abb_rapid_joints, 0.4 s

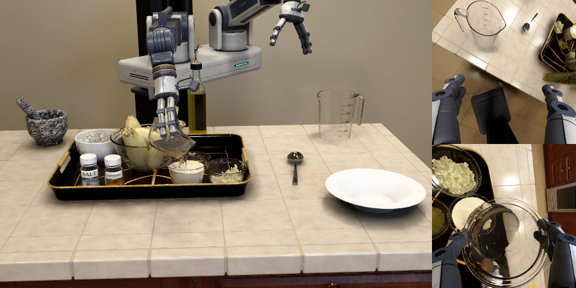R joints 44 94 258 7 -62 4, 646 -714 153, 46 -29 -84, 51 -69 51, 112, tips 0 -66 146, 12 65 147, -12 61 147. L joints -17 114 23 15 -93 94, 503 -34 271, 25 -35 -90, -32 -91 26, 126, tips 0 75 145, 12 -74 147, -12 -74 147. Torso joints 715. Camera 1576 -1547 576, -65 68 -34, 73 68 -1
T_ROB_R: MoveAbsJ [44.3,93.9,257.6,7.3,-61.9,4.4], vmax, fine, tool0;
T_ROB_R: g_MoveTo 111.7;
T_ROB_R: Set_thumb [0.0,-65.8,146.0];
T_ROB_R: Set_index [11.5,64.9,147.1];
T_ROB_R: Set_middle [-11.5,61.0,147.5];
T_ROB_L: MoveAbsJ [-16.8,113.6,23.4,15.3,-92.5,93.6], vmax, fine, tool0;
T_ROB_L: g_MoveTo 126.1;
T_ROB_L: Set_thumb [0.0,75.2,145.4];
T_ROB_L: Set_index [11.5,-74.1,146.5];
T_ROB_L: Set_middle [-11.5,-74.1,146.5];
Set_torso [715.0];

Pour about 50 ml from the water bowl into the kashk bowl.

T_ROB_R: MoveAbsJ [44.7,94.1,260.5,8.3,-63.3,6.3], vmax, fine, tool0;
T_ROB_R: g_MoveTo 96.3;
T_ROB_R: Set_thumb [0.0,-45.6,149.5];
T_ROB_R: Set_index [11.5,45.9,150.5];
T_ROB_R: Set_middle [-11.5,45.2,150.0];
